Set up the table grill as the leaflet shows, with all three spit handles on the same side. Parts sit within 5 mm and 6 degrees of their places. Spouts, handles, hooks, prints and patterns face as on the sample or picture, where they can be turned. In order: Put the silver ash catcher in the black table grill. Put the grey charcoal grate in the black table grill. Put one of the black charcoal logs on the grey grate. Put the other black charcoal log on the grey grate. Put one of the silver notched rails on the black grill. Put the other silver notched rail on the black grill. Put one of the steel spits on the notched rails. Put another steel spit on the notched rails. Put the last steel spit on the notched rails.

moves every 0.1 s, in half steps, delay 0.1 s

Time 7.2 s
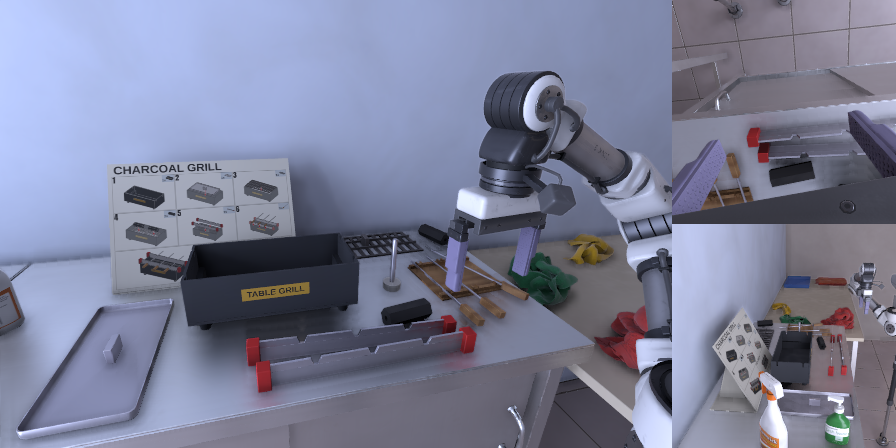C521 R554562352499600500407499464110e630548375

hold
R500494500
R500482500e500482500
R500464500e500464500
R500450500e500452500
R500446500e499452498
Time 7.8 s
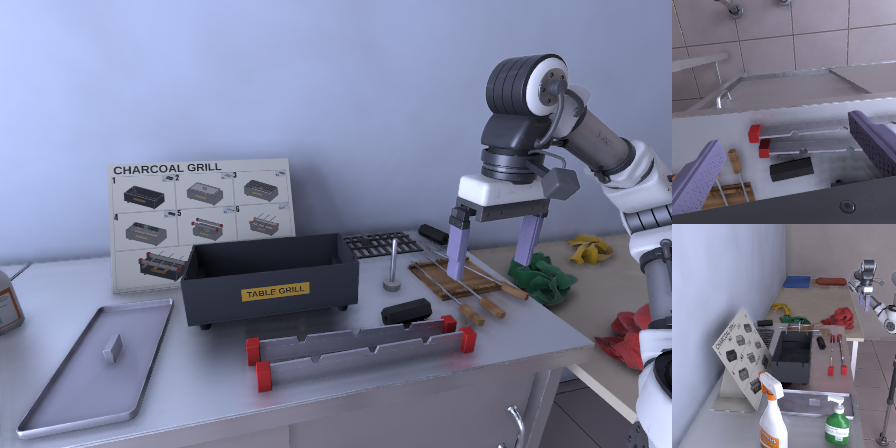C521 R554556352499600500407499464110e630545375

R500452500e499454498
R500460500e500458500
R500470500e502462503
R500484500e504476502
Re503492500
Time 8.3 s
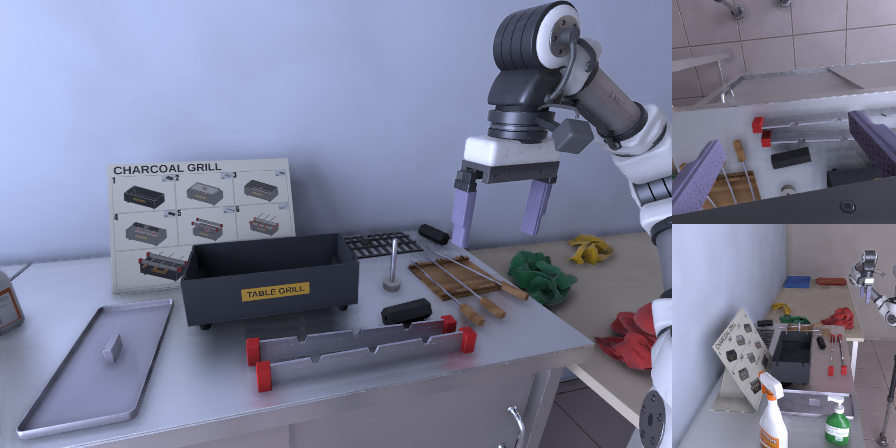C521 R554545352499600500407499464110e629533375

hold
hold
hold
hold
B506502500
B519505500
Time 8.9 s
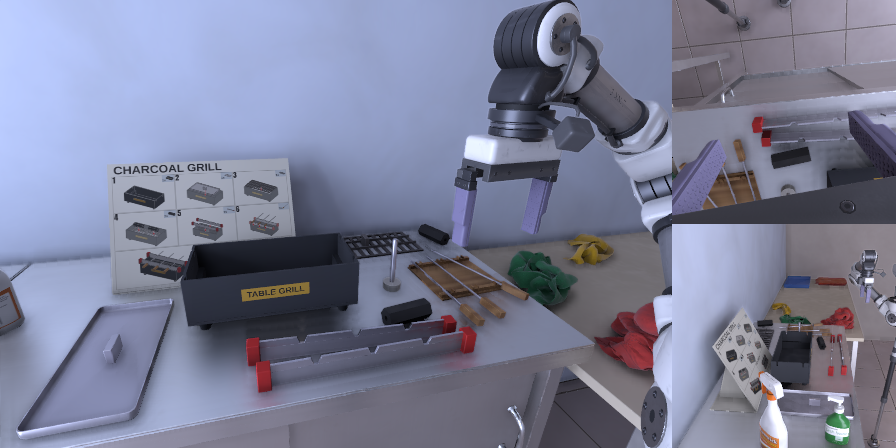C521 R554546352499600500407499464110e630532375

B534509500
B546512500
B554514500
B559515501
B559516501
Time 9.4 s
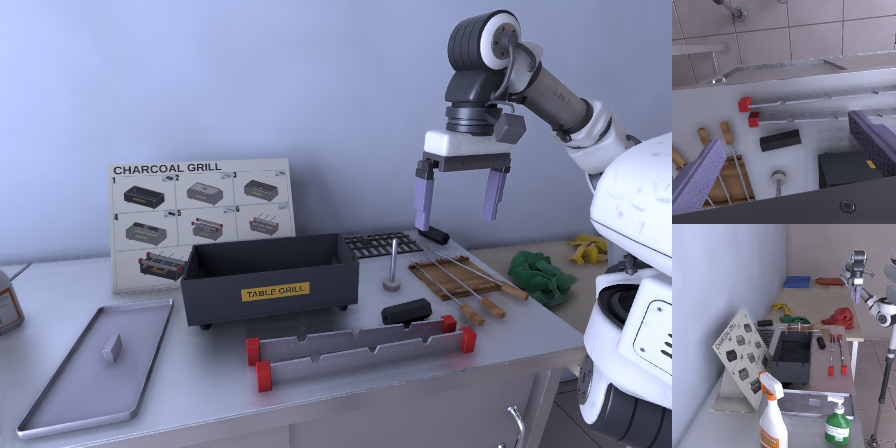C521 R543546367499600500407499464110e619532390

B555515500
B548513500
B537510500
B523506500
hold
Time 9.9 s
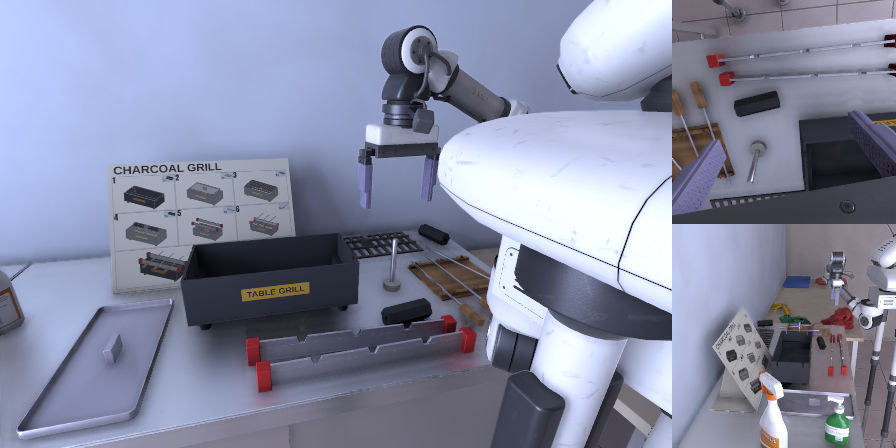C521 R526546390499600499407499464110e602532413

hold
R499498496500500500460 B500500500
R476508501499500498460
R447520509497500500460
R422526508497502500460
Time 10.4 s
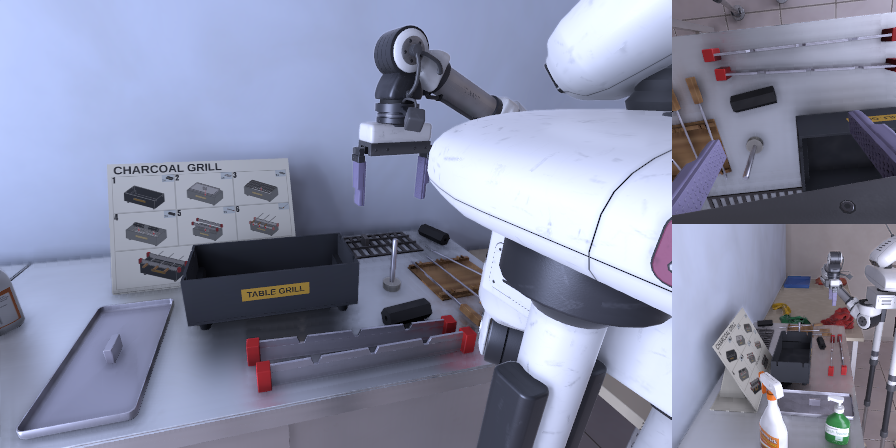C521 R523546392500600499407499464106e599531415

R409526505499502498460e430478510
R398532506499502498467e410490520
R393534507e399508528
R395534506500502500500e396512525
R395534503e392522523
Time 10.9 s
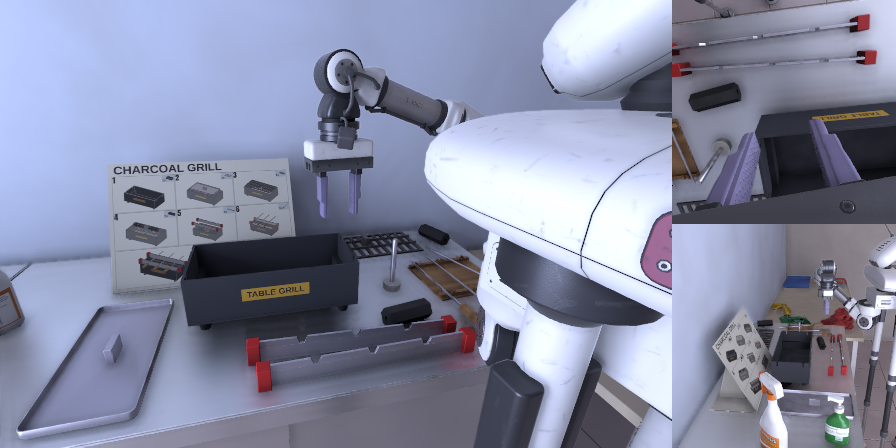C521 R499554394502600497406500465044e579529420

R396534500503502500500e394522514
R394534499
R395534496503502500500
R395532493
R394534489501504502500
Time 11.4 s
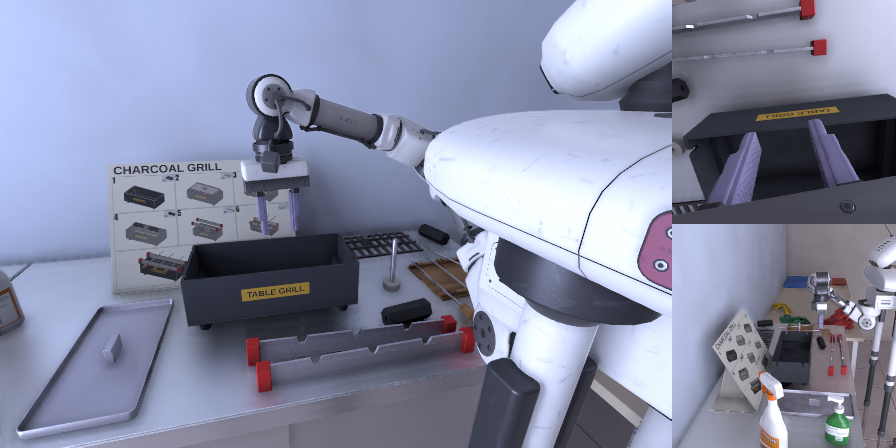C521 R472562394503600498406502467044e552533422

R395534486501504502500
R397534482503504500500
R396534477
R397534472503504500500
R397534469
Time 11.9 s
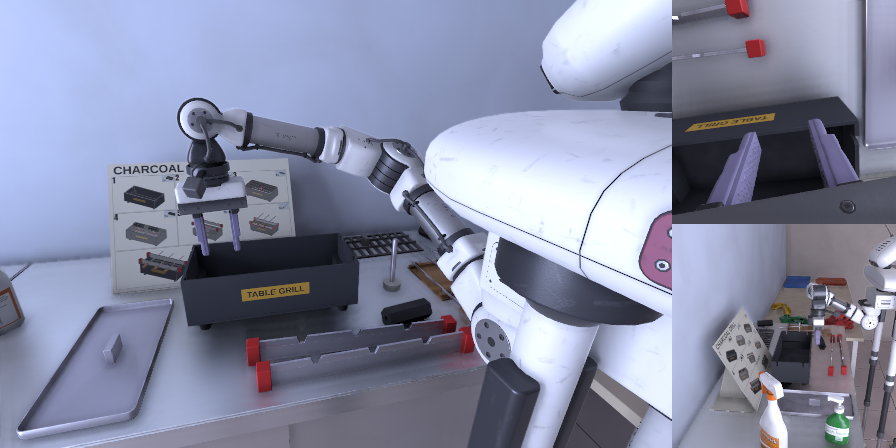C521 R445571390503600500405503470044e527536415

R399534468503504500500
R399534468500504500500
R399534471501504502500
R398536473501504504500
R402532478499504506500
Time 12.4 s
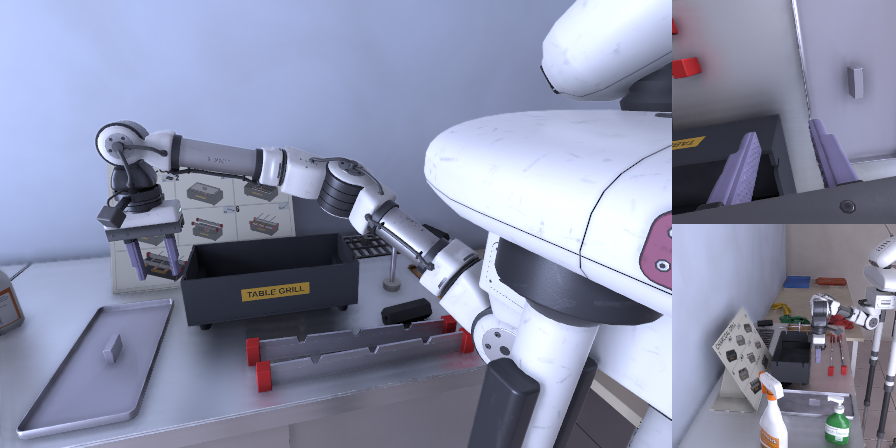C521 R418580382504600500404504474044e502543399

R410530482499504506500e428528399
R429526485
R452518489
R474510495
R490504500501500502500
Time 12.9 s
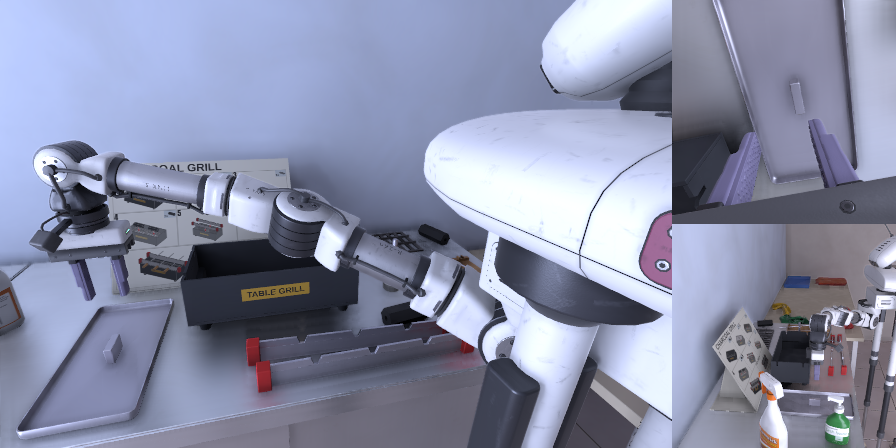C521 R398587377501600500403501476044e485551374

R498500501
hold
R500504500
R497524500
R494550499
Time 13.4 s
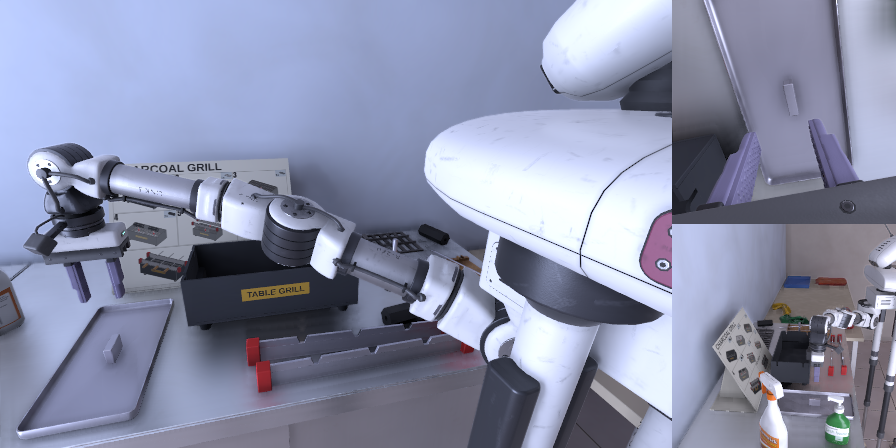C521 R397587377500600500403500476044e484552372

R493574498
R493584498498502501500
R493572498
R496552498
R499528498
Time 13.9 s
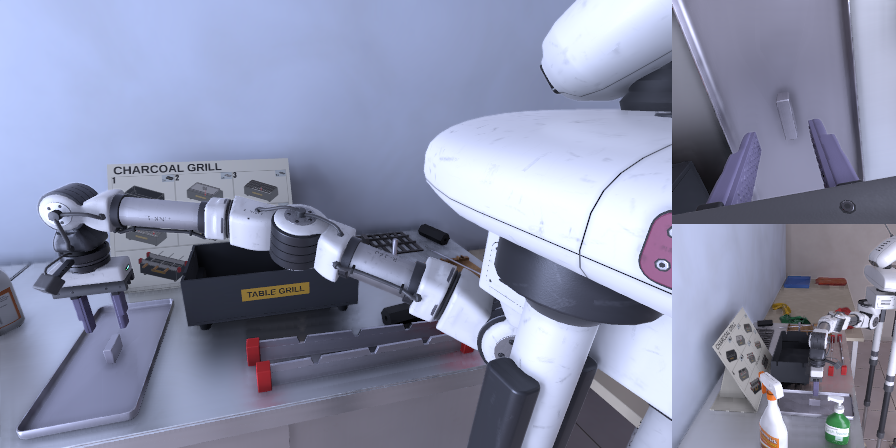C521 R395604377500600500403500477044e485559380

hold
hold
hold
R498516501
R498534501
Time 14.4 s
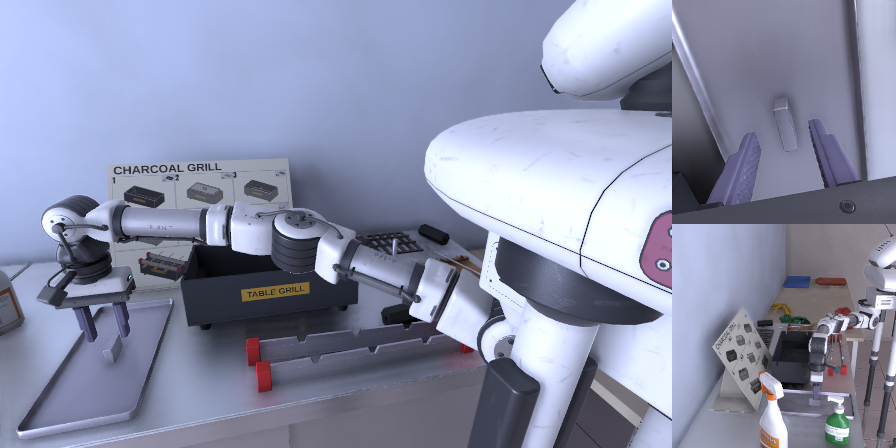C521 R395608377500600500403500477044e485560381

R500538503
R500530500
R500522497
R502518499
R502512499
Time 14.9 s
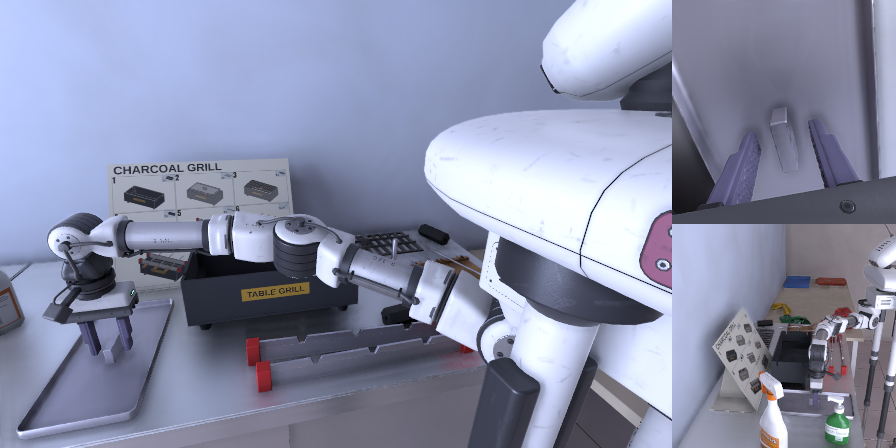C521 R395616377500600500403500477044e485564383

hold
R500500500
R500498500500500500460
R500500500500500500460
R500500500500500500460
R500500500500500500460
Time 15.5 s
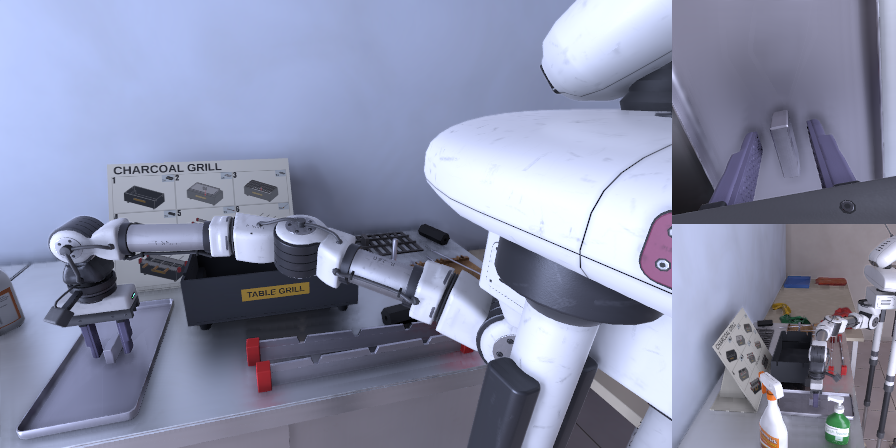C521 R395617377500600500403500477034e485564383

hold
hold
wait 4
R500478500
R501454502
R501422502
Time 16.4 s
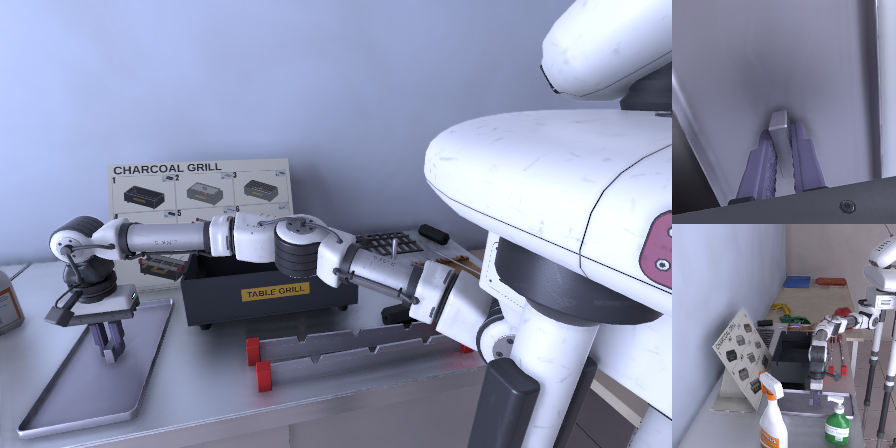C521 R395616377500600500403500477014e485564383

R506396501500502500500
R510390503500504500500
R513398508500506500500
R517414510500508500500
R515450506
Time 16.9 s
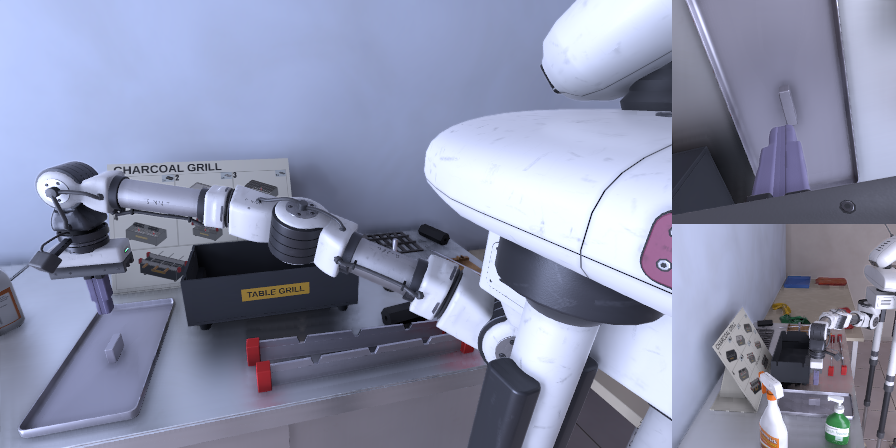C521 R397592378500600499402500480000e485554377

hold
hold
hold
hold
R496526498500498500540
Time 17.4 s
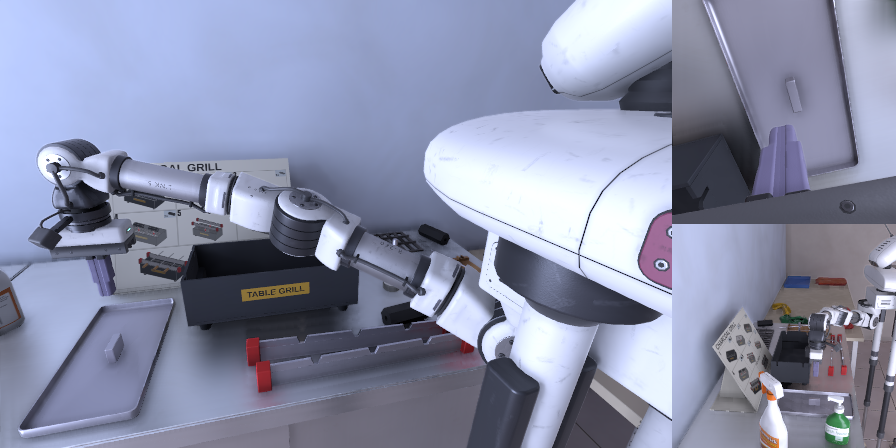C521 R399586379500600499402500482000e486551377

R490556497500496500540
R486582498500496500540
R485588496500494500540
R488578497500496500540
R493558498500496500529
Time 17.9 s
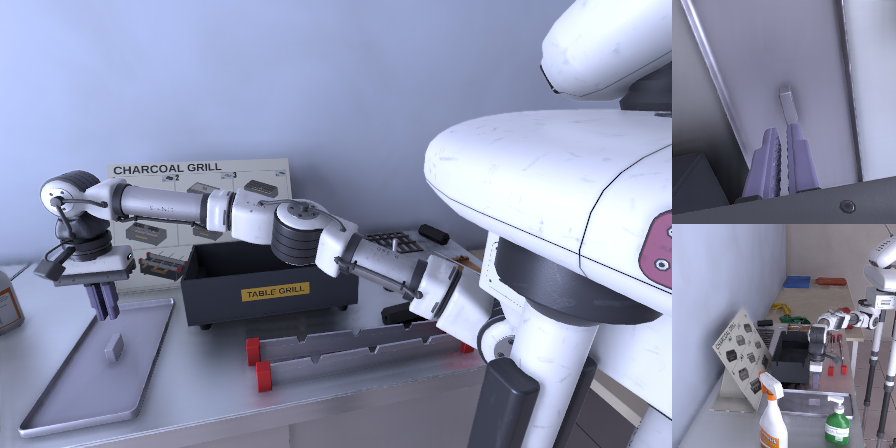C521 R396600378500600499402500479015e486557380

R497530500
hold
R499500498
R499500498
R500502500
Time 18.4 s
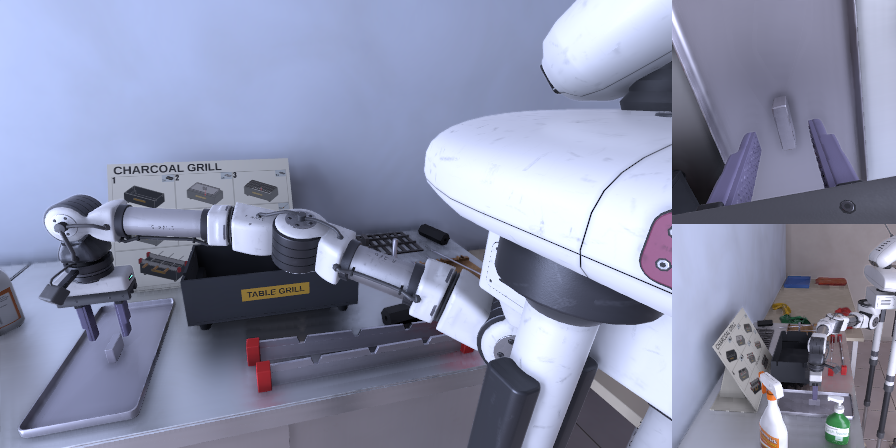C521 R395608378500600500403500477044e485561381

R500516500
R498532501
R498538501
R500532500
R502524499
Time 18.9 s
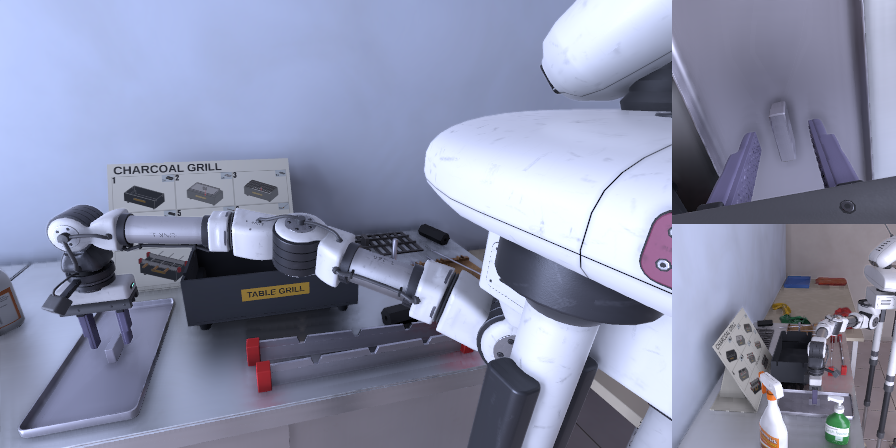C521 R395613378500600499403500477044e485563382

R501518502
R501510502
hold
R500500500
R500500500500500500460
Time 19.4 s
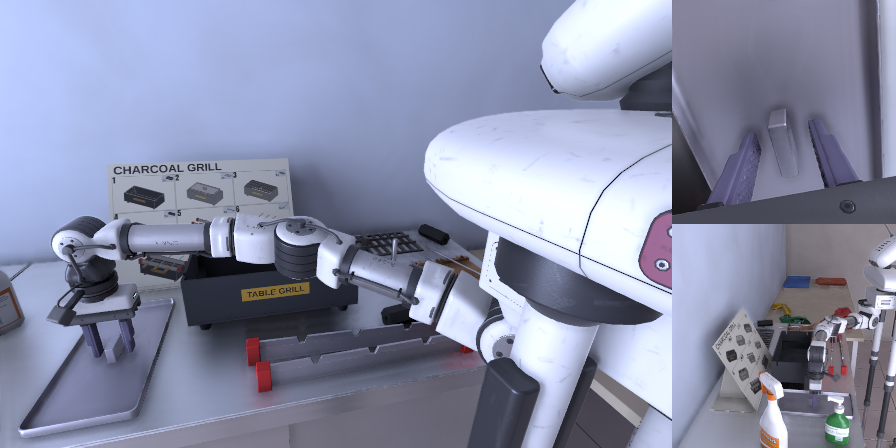C521 R395617378500600500403500477044e485565384

R500500500500500500460
R500500500500500500460
R500500500500500500460
hold
hold
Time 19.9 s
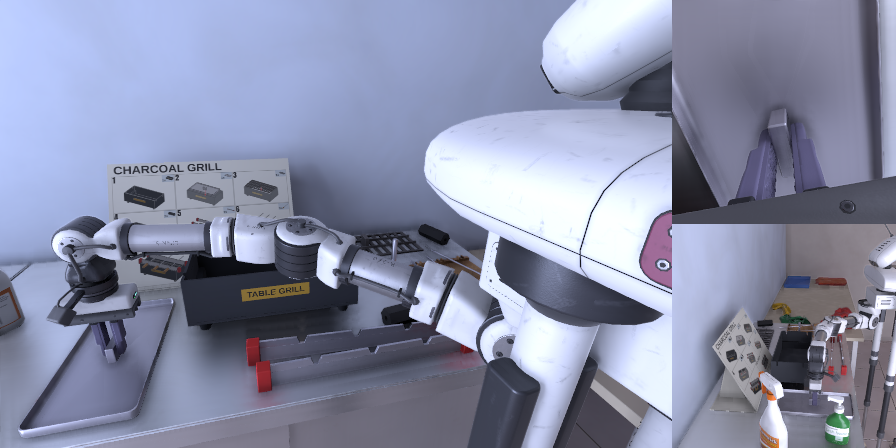C521 R395618378500600500403500477014e485565384

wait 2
R500478500
R500456500500500500500
R499438498
R502438499
R500458500
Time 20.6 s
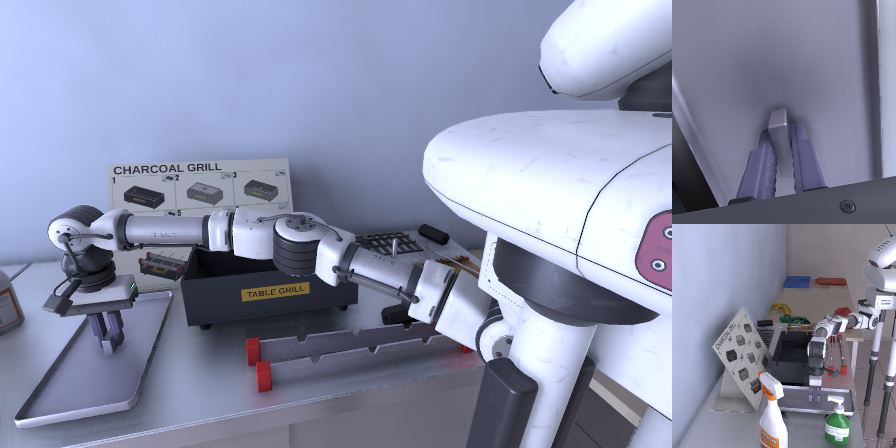C521 R395611378500600499403500477014e485562382

R500482500
hold
hold
hold
hold
R500474500
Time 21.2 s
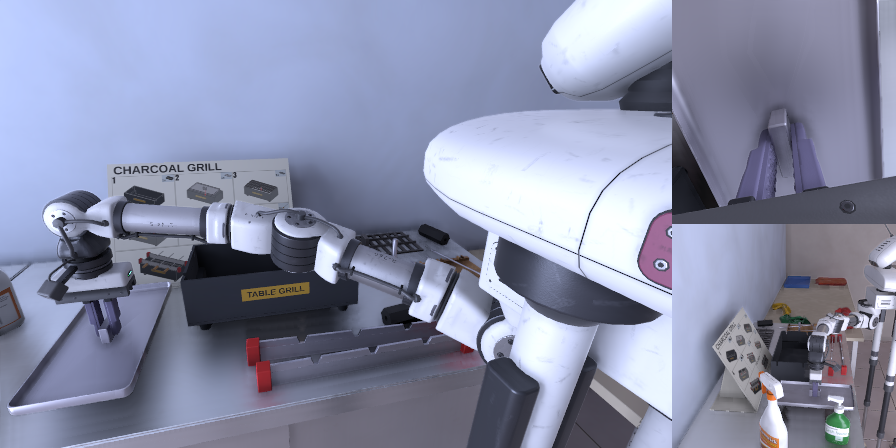C521 R395606378500600499403500477014e485560381

R503450500500502500500
R507422502
R514406505500506500500
R523396511501510502500
R533398518501514502500
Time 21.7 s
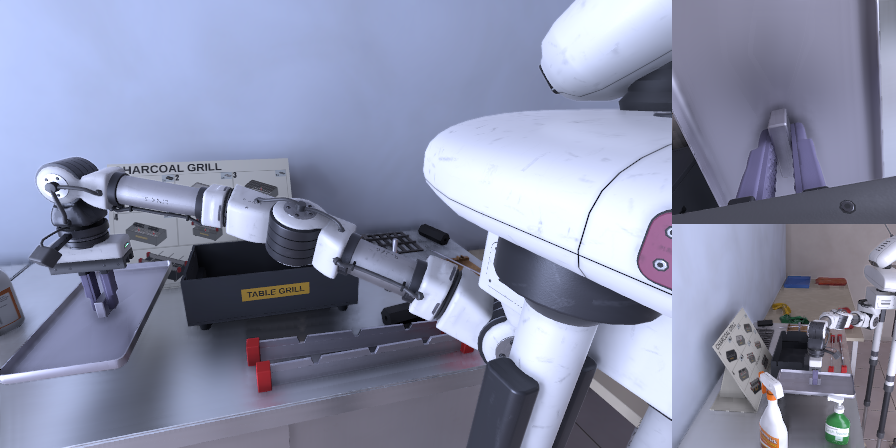C521 R397590379500600499402500480014e485554376

R549408526501522504500
R563424535499530506500
R581446545498538507500
R589466549496546505500
R592488554497552500500e598466589
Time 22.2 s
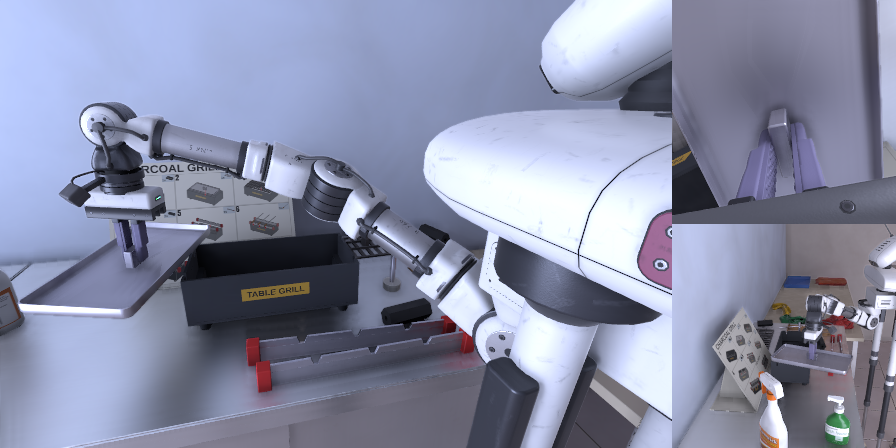C521 R413571387495600500400495507014e499541392

R592502556496554498500e591484579
R591510559498558497500e588502574
R589510563498560497500
R585510564498562497500e581506555
R582512564498564497500e580514550
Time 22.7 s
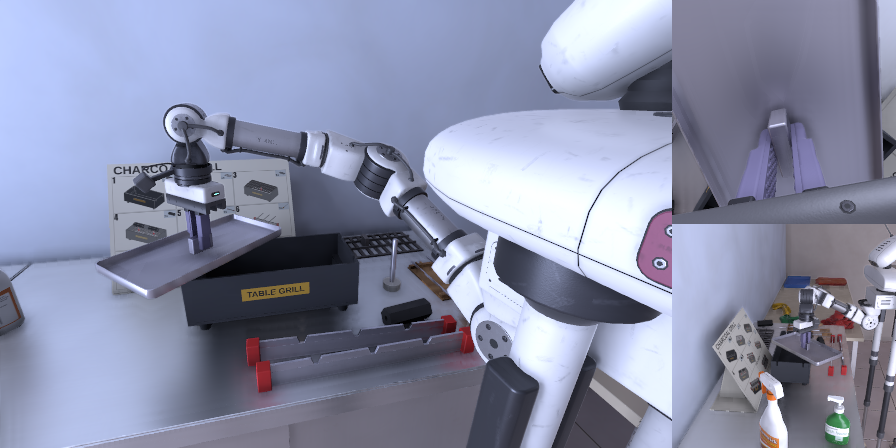C521 R436573403496600499417497556014e523537413

R581514562498564497500
R579514563499562496500
R577514560500558497500
R572516556500554497500e569510526
R558518544500540497500e549526526
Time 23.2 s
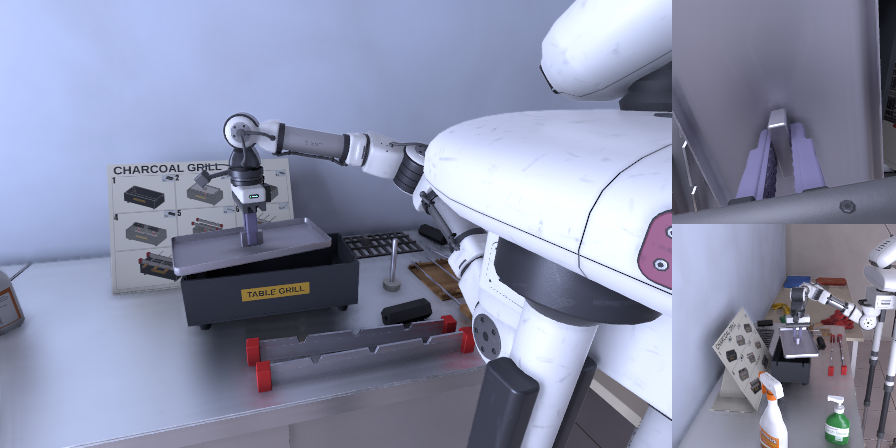C521 R456578419498600500461500592014e544538423

R540516530499526496500e533524518
R520508513499512498500
R507500502500504500500
hold
hold
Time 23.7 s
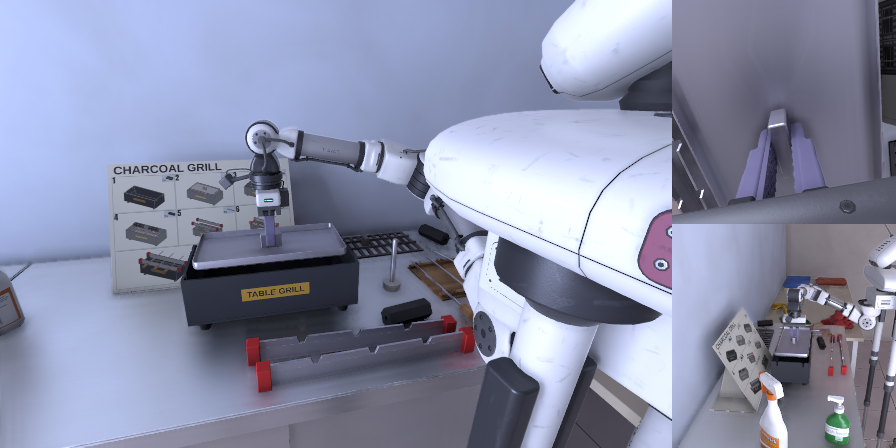C521 R463581425500600499477501597014e552542427

R500510503
R498526504501498502500
R500542503
R498552501
R500558500
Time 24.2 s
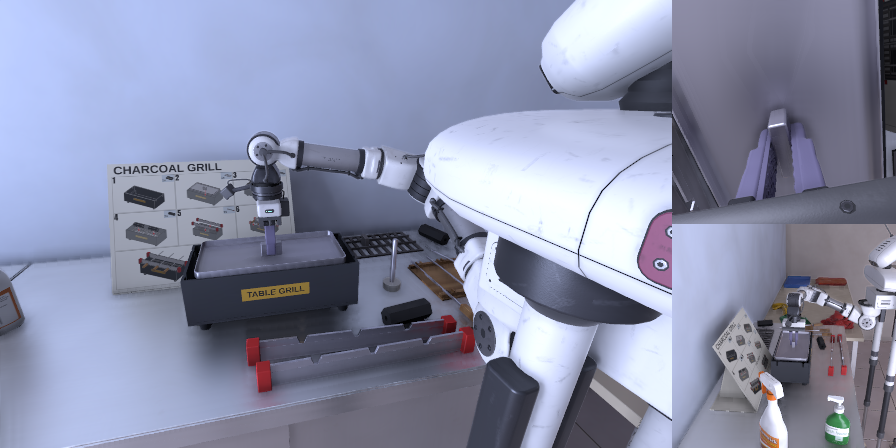C521 R463588425499600500477500597014e553545428

R502558499
R502554499
R502550499
R499540498
R502530499
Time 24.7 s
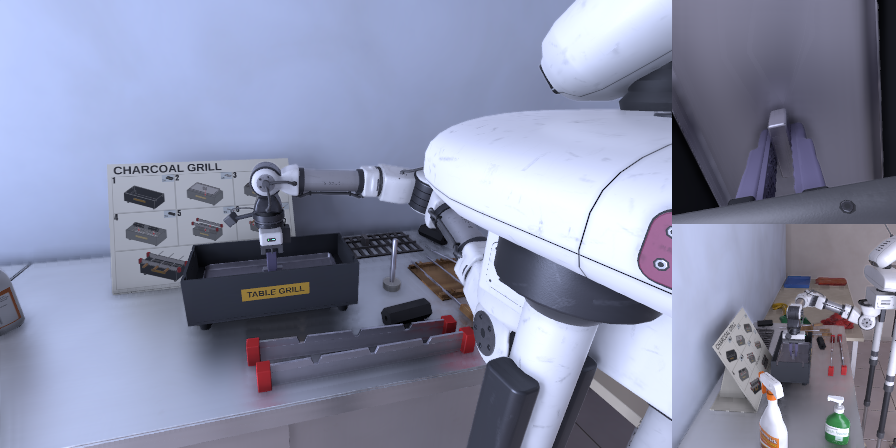C521 R463604425499600500477500597014e554552431

R502520499
R502514499
hold
R500498500
hold
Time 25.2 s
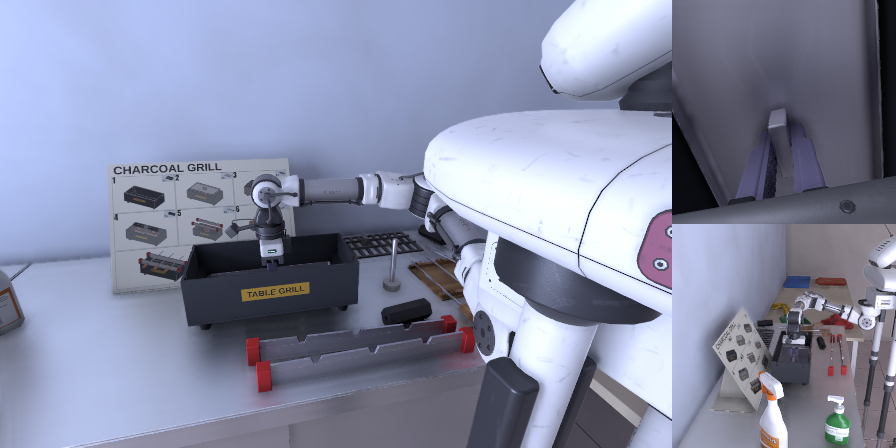C521 R463609425500600500477500597014e554555432

hold
R500498500500500500514
hold
hold
hold
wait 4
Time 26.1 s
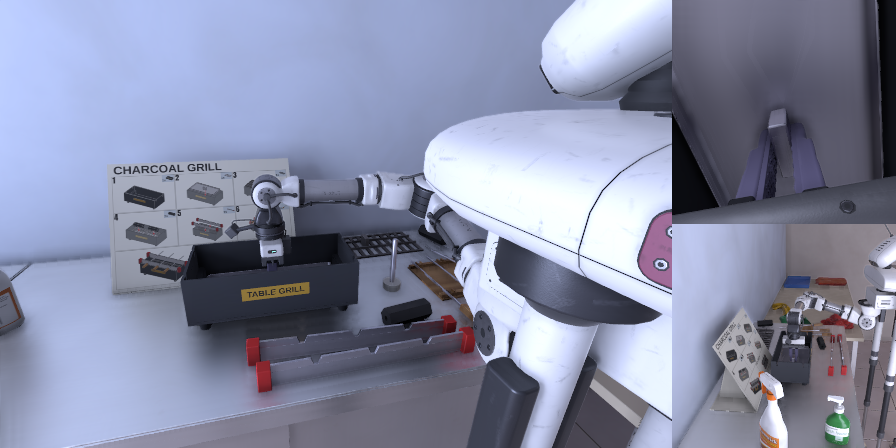C521 R463610426499600500477500597017e554555432

hold
hold
hold
hold
R500478500
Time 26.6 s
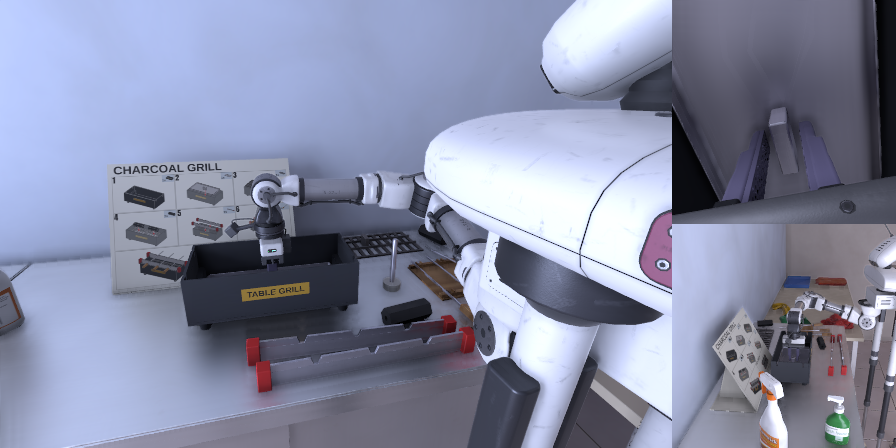C521 R463609425499600500477500597028e554555432

R500452500
R500422500
R500404500
R504400505500502500500
R510410513500506500516
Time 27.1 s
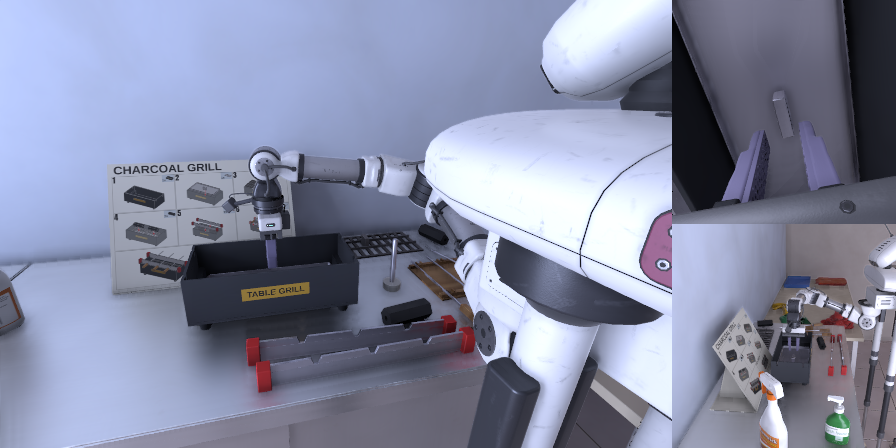C521 R463592425499600500477500597028e553548430

R527434537500520500500
R548458561500534503500
R563478578498546504500
R569492586499550506500
R570502590501550504500
